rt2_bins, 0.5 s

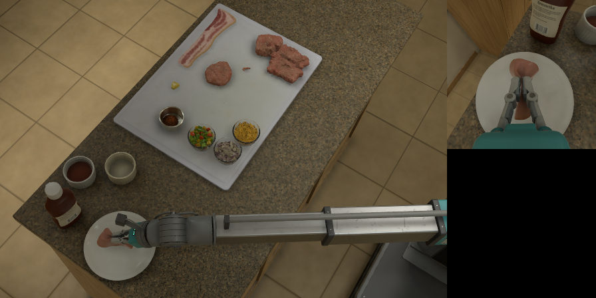R 715 -936 81, 36 -72 -59, -90 -44 -1, 3. Camera 971 -494 1443, -42 -23 -88, -56 83 5

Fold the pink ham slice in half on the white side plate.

0 131 129 130 136 111 119 234
